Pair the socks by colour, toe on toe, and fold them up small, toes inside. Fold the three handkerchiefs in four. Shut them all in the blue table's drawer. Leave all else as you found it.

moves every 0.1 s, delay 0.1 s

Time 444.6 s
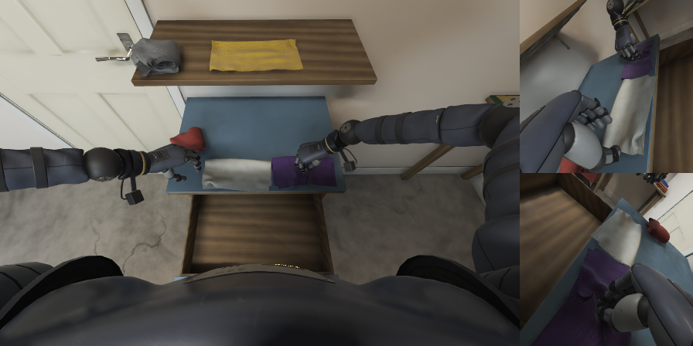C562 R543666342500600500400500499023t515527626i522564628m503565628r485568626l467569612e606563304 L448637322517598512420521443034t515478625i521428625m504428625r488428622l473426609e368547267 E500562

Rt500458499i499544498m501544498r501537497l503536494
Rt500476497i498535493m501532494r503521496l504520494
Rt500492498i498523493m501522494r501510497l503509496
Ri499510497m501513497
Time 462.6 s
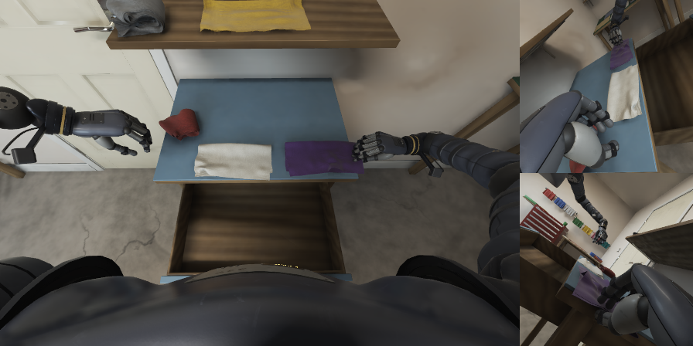C562 R583644340429570499430429499006t515537625i521558625m504557626r487555622l472557610e619581285 L422610325517598506408518465020t515470624i521436626m504435626r488435622l473433609e363549245 E500562

R499499500t500505500m500493499r500495500l500494500
R500499500t500505500m500495499r500494500l500494500
Rt500506500m501498499
Rt500508499l501497499
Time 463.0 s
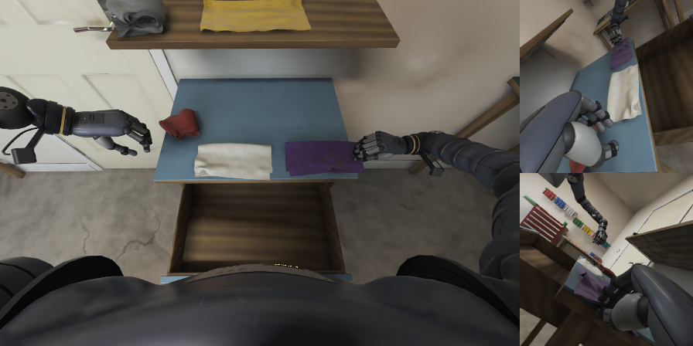C562 R583643339429570499430429499003t515539626i522559625m504555627r487549622l472550610e619580285 L422610325517598506408518465020t515470624i521436626m504435626r488435622l473433609e363549245 E500562

hold
Rt500507497i499497499m500496498r501501499l500502500
Rt501512495i499494498m500494497
Rt501517493i499491497m500492497
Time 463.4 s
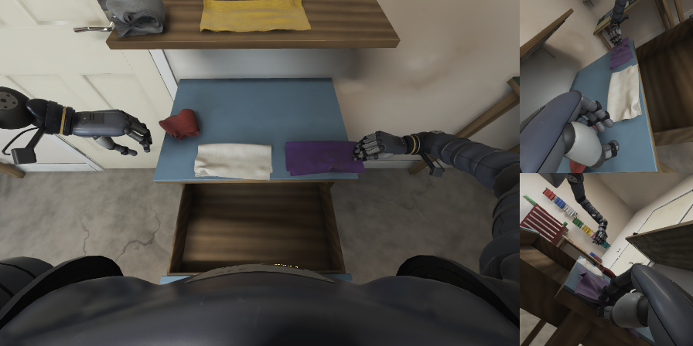C562 R583643340429570499430429498001t515542625i521559625m504555626r487551622l472551609e619580285 L422610325517598506408518465020t515470624i521436626m504435626r488435622l473433609e363549245 E500562

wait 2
R500501500
L503501500
L516506498501502499500
L531511497501503498500
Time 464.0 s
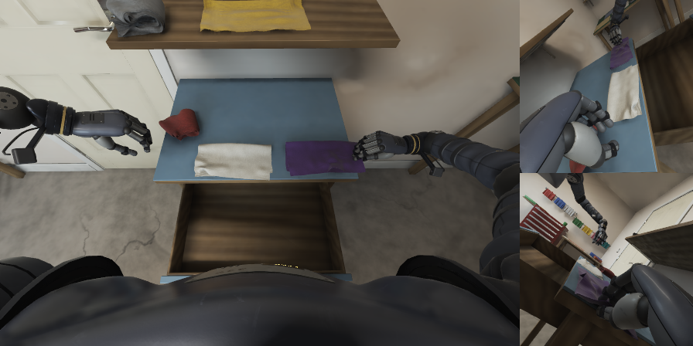C562 R583643340429570499430429498000t515542625i521559625m504555627r487552622l472551609e620580285 L424610324517598506408518466020t515470624i521436626m504435626r488435622l473433609e363549246 E500562

L538513497501503498500
L539513497501504498500e503499523
Re499498502 L538513497501504498500e505501525
L537513497500504498500
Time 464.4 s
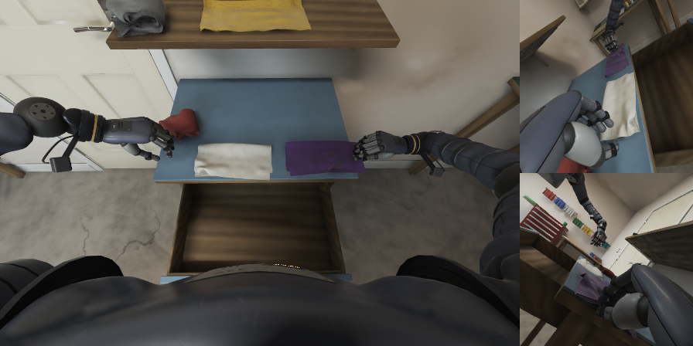C562 R583643340429570499430429499000t515542625i521559625m504555627r487552622l472551609e620580285 L442616323520598506406521472020t515470624i521436626m504435626r488435622l473433609e365548256 E500562

L538514497501504497500
L538514496501503497500
L538513496501503498500
L538513497501504498500
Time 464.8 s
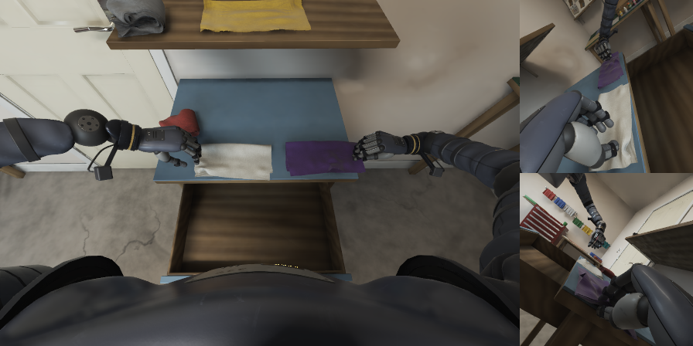C562 R583643340429570499430429498000t515542625i521559625m504555627r487552622l472551609e619580285 L456622321524597506406524477020t515470624i521436626m504435626r488435622l473433609e369549270 E500562

L538513497501504498500
L537513497501504498500
L535511499501503498500
L532509500500502498500
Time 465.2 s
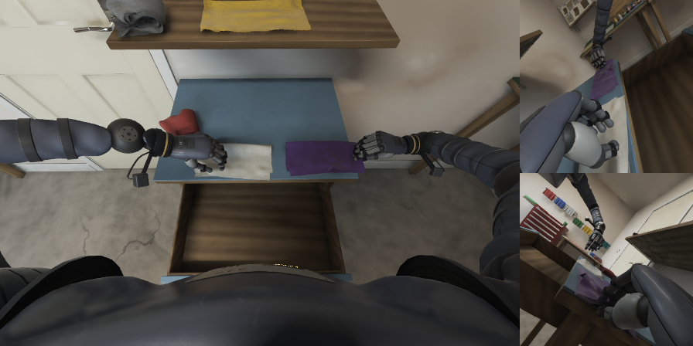C562 R583643340429570499430429498000t515542625i521559625m504555627r487552622l472551609e619580285 L473628320526596505405527483020t515470624i521436626m504435626r488435622l473433609e377550285 E500562

L531508502500502498500
L531508502500502497500
L532508502501502497500
L531508502501502498500
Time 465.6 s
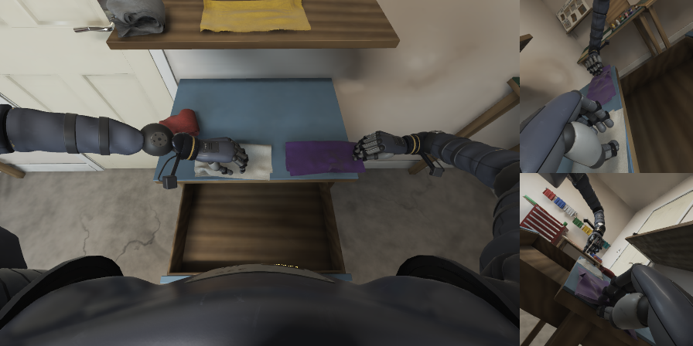C562 R583643340429570499430429498000t515542625i521559625m504555627r487552622l472551609e619580285 L487631321530595504406530486020t515470624i521436626m504435626r488435622l473433609e387553296 E500562

L531508501500503499500
L531508502500502498500
L532508502501502498500
L529508501501502498500
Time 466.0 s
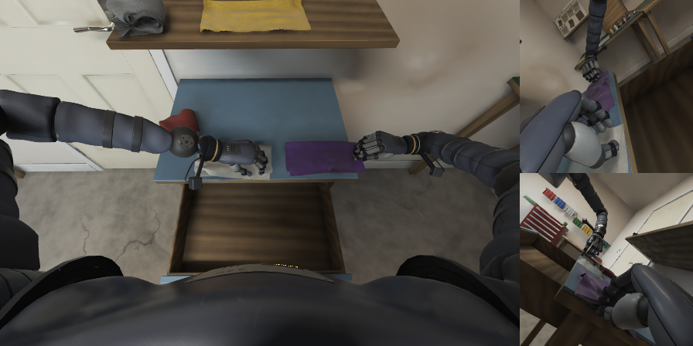C562 R583643340429570499430429498000t515542625i521559625m504555627r487552622l472551609e619580285 L501635322533594504406533489020t515470624i521436626m504435626r488435622l473433609e398556306 E500562

L518508501
L507507501
L501505501
L501506501
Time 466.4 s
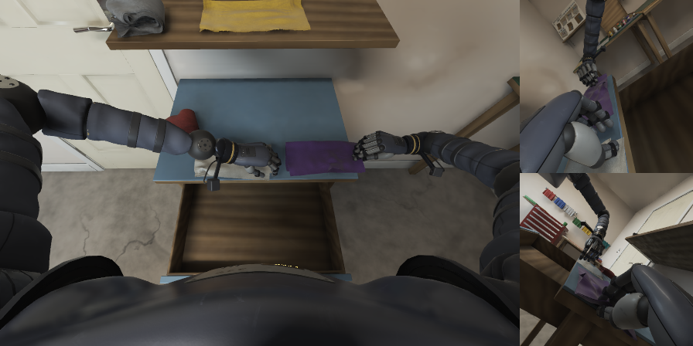C562 R583643340429570499430429498000t515542625i521559625m504555627r487552622l472551609e619580285 L507638322534594504406534491020t515470624i521436626m504435626r488435622l473433609e403559308 E500562

L501506501
L501506501
hold
hold
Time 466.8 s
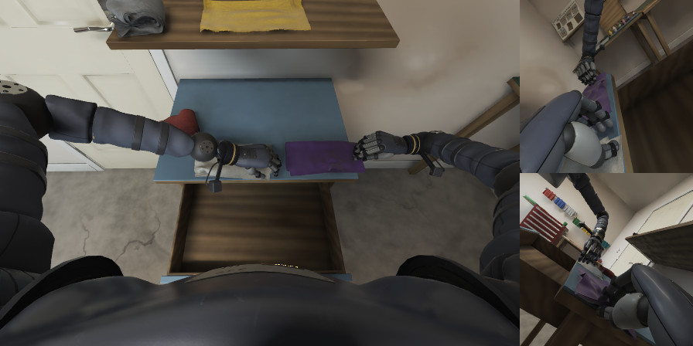C562 R583643340429570499430429498000t515542625i521559625m504555627r487552622l472551609e619580285 L508640322534594504406534491020t515470624i521436626m504435626r488435622l473433609e403561308 E500562

Lt500501501
hold
hold
L500501503
L500501506
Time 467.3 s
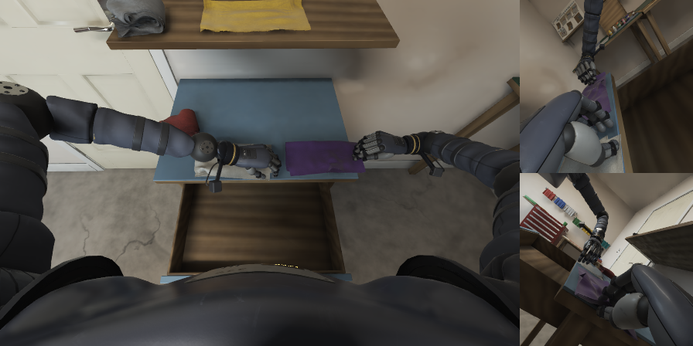C562 R583643340429570499430429498000t515542625i521559625m504555627r487552622l472551609e619580285 L508640323534594504406534491019t516469624i521436626m504435626r488435622l473433609e403561308 E500562

L500501507t499502501
L501501507
L501501507t498503500
L500501507
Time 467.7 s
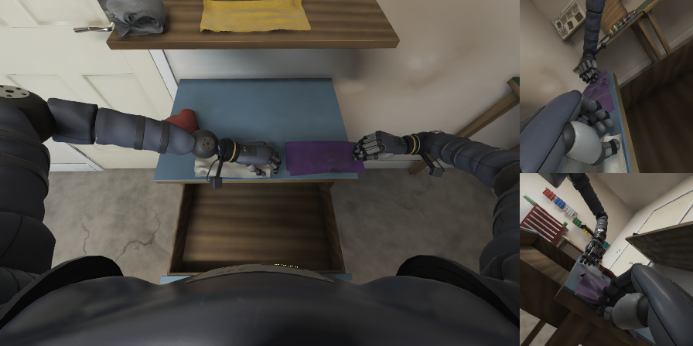C562 R583643340429570499430429498000t515542625i521559625m504555627r487552622l472551609e619580285 L508640326534594504406534491019t516469625i521436626m504435626r488435622l473433609e403563308 E500562

L500501507t497504500
L500501507
hold
L500501502
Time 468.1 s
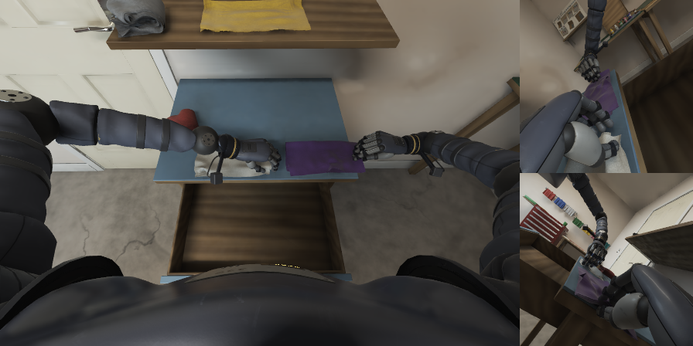C562 R583643340429570499430429498000t515542625i521559625m504555627r487552622l472551609e619580285 L508640328534594504406534491020t515470624i521436626m504435626r488435622l473433609e402565307 E500562

hold
hold
L499496500t498508500i500496500m500496500r500496500l500496500
L498490500t498518500i500488500m500488500r500489500l500487500
L499487500t500516500i500486500m500486500r500486500l500485500
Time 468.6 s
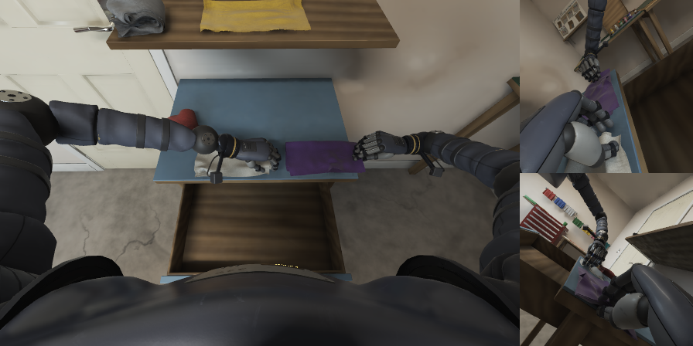C562 R583643340429570499430429498000t515542625i521559625m504555627r487552622l472551609e619580285 L507639328534594504406534491027t514475625i521433626m504433626r488433622l473431609e402563307 E500562

L496488500t501508500l500490500
L484491503500501503500t502501500
L472495505499502506500
L466497506499502508500
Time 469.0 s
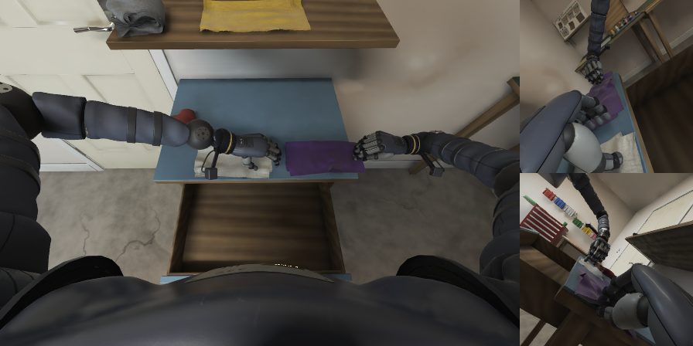C562 R583643340429570499430429498000t515542625i521559625m504555627r487552622l472551609e619580285 L502634329531595504405531492050t515486624i521421626m504421626r488420622l473418609e398557305 E500562

L464498506499502508500
L465497506500502508500e484489488
L465497506500502508500
L466497506499502508500
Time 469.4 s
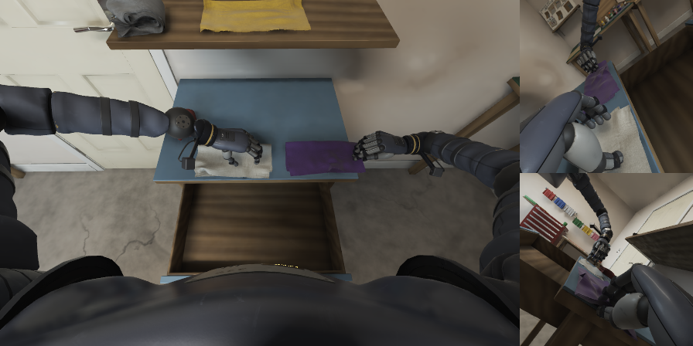C562 R583643340429570499430429498000t515542625i521559625m504555627r487552622l472551609e619580285 L486634331520598502402520494050t515486625i521421626m504420626r488420622l473418609e391552300 E500562

L466497506499502508500
L465497506499502508500
L465497506500502508500
L465497506500502508500
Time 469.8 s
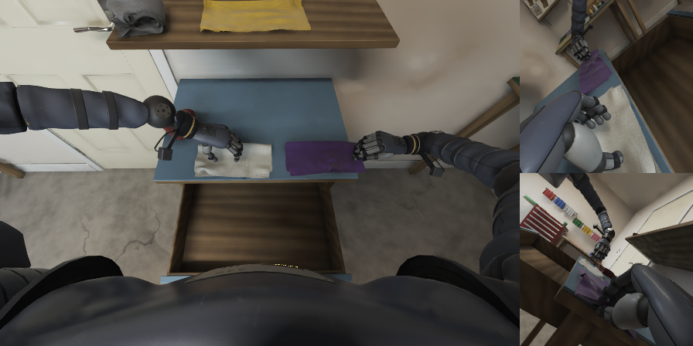C562 R583643340429570499430429498000t515542625i521559625m504555627r487552622l472551609e619580285 L469632334507600501400507497050t515486625i521421626m504420626r488420622l473418609e385548295 E500562

L467499506499502508500
L473502506499501507500
L480506505500500505500
L484508505500500505500
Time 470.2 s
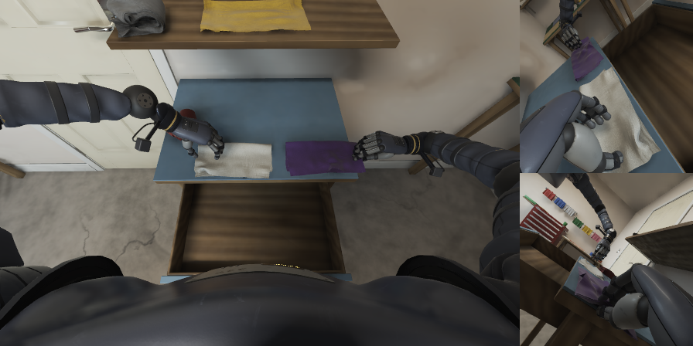C562 R583643340429570499430429498000t515542625i521559625m504555627r487552622l472551609e619580285 L457632336498600500400498499050t515486625i521421626m504420626r488420622l473418609e383546292 E500562

L484508505500500505500
L484507506500500505500
L485508505500500504500
L491508503500500503500
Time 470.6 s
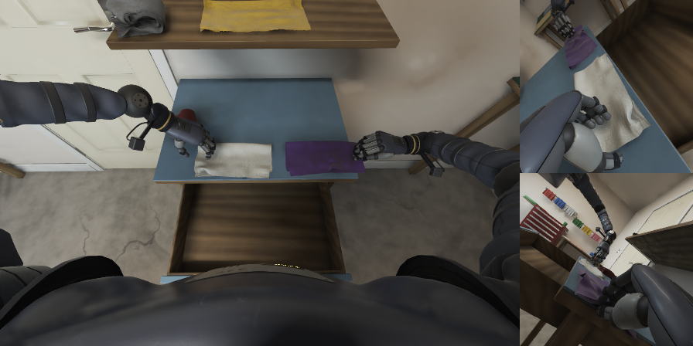C562 R583643340429570499430429498000t515542625i521559625m504555627r487552622l472551609e619580285 L450636338491600500400491499050t515486625i521421626m504420626r488420622l473418609e383546292 E500562

L497507501
L501506500
L501507500
L500507500
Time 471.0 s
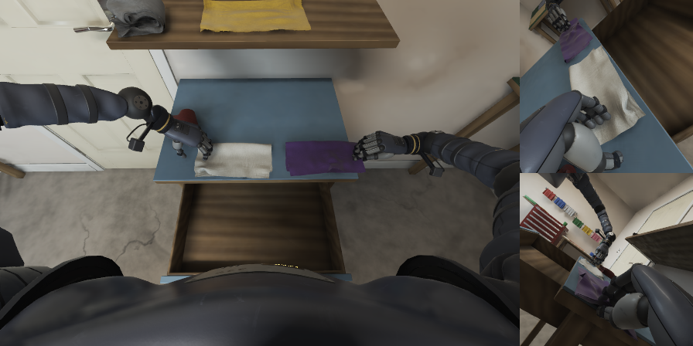C562 R583643340429570499430429498000t515542625i521559625m504555627r487552622l472551609e619580285 L448639338489599500401489499050t515486625i521421626m504420626r488420622l473418609e383547293 E500562

L500506500
L500504500
hold
hold
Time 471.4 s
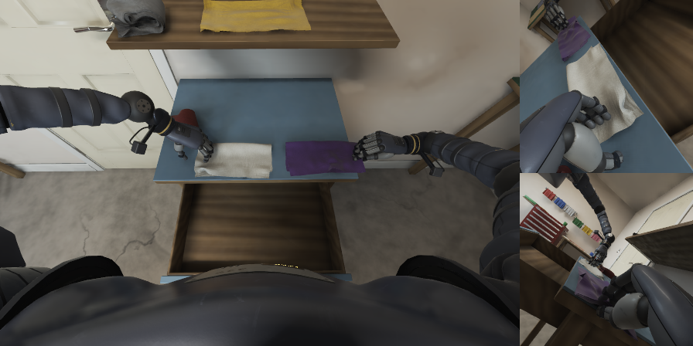C562 R583643340429570499430429498000t515542625i521559625m504555627r487552622l472551609e619580285 L448641338489599500401489499050t515486625i521421625m504421625r488420622l473418609e384548293 E500562

L497501500
L493502500i500499500
L485502500
L478502499500500499500
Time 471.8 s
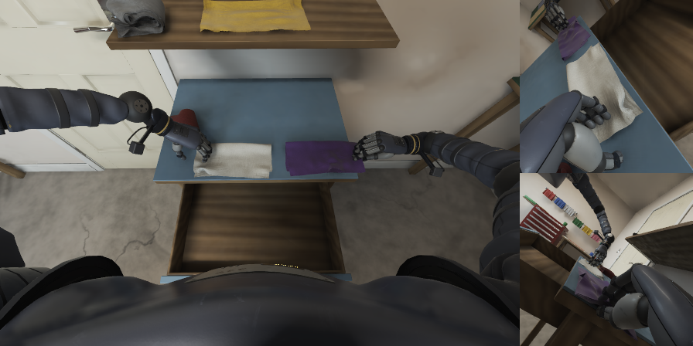C562 R583643340429570499430429498000t515542625i521559625m504555627r487552622l472551609e619580285 L445641338490599501401490499051t515486624i521420625m504420625r488420622l473418609e382548291 E500562

L475502499
L474502499i500501500
L474502499499500500500
L475502499
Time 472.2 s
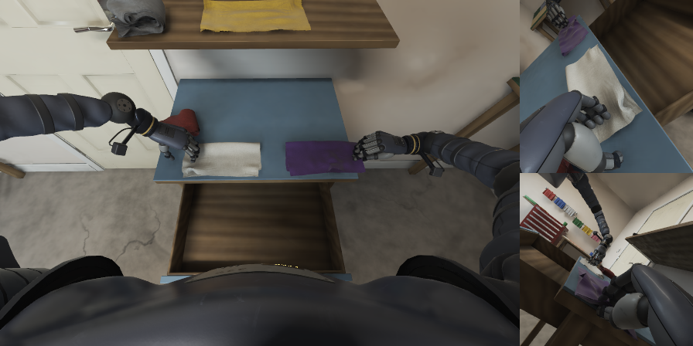C562 R583643340429570499430429498000t515542625i521559625m504555627r487552622l472551609e619580285 L435641338491600500400491499051t515486625i521420625m504420625r488420622l473418609e377550285 E500562

L475502500500500500500i500502500
L474502499500500499500m500501500
L474502499
L476502499500500499500
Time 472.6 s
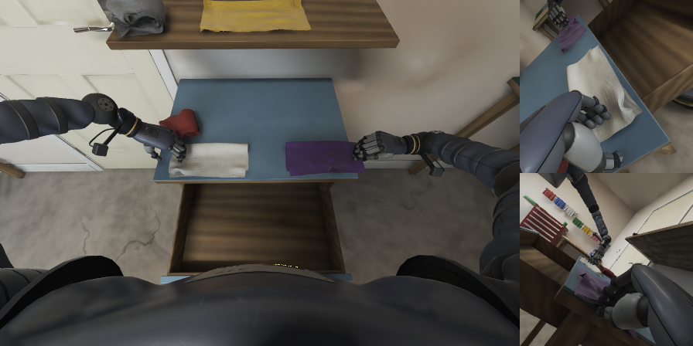C562 R583643340429570499430429498000t515542625i521559625m504555627r487552622l472551609e619580285 L424641338493600500400493499050t515486625i521421625m504421625r488420622l473418609e374551280 E500562

L482503500500500493500
L488505500499500487500
L491506500500500485500
L492506500500500485500
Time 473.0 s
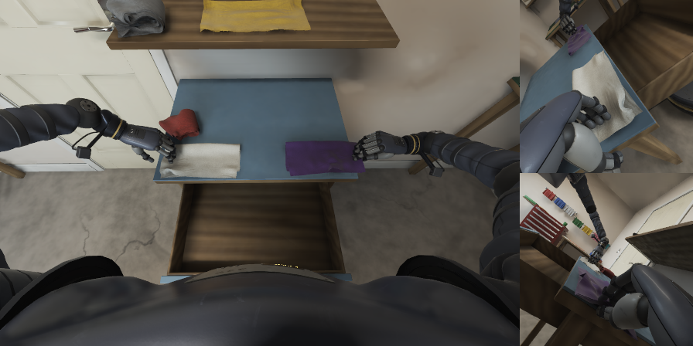C562 R583643340429570499430429498000t515542625i521559625m504555627r487552622l472551609e619580285 L419642337509600500400509499050t515486625i521421625m504421625r488420622l473418609e372556276 E500562

L492506500500500484500
L493506500500500484500i500499500
L493506500500500484500i500499500
L493506501500500484500m500501499
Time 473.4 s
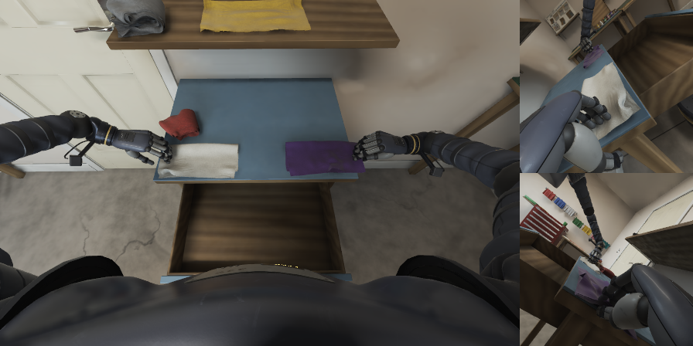C562 R583643340429570499430429498000t515542625i521559625m504555627r487552622l472551609e619580285 L417644337533595500405533499050t515486625i521421625m504420625r488420622l473418609e374563277 E500562

L493506501500500484500
L493506501500500484500
L493506500500500484500
L494506500500500484500m500500501
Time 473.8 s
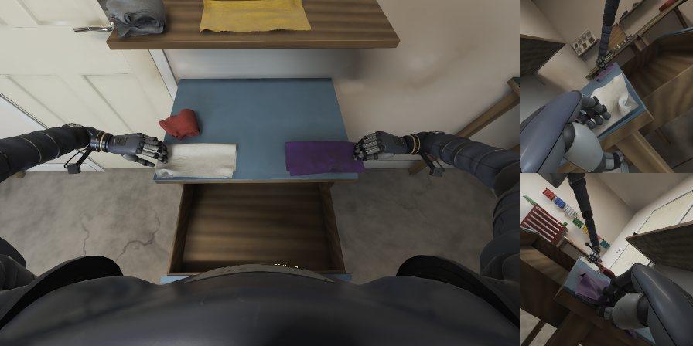C562 R583643340429570499430429498000t515542625i521559625m504555627r487552622l472551609e619580285 L414646337555584501416555499050t515486625i521420625m504421625r488420622l473418609e378573280 E500562

L494506500500500484500
L495506500500500485500
L497504500500500491500
hold
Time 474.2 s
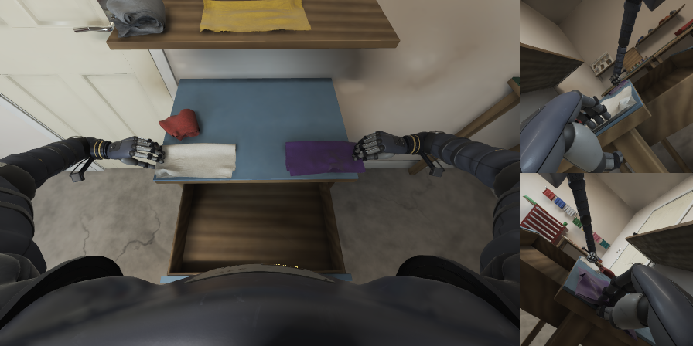C562 R583643339429570499430429498000t515542625i521559625m504555627r487552622l472551609e619580285 L413648337571571501429571499051t515486625i521420625m504420626r488420622l473418609e387585285 E500562

L500501500500500500500
hold
hold
L500496501500500502500
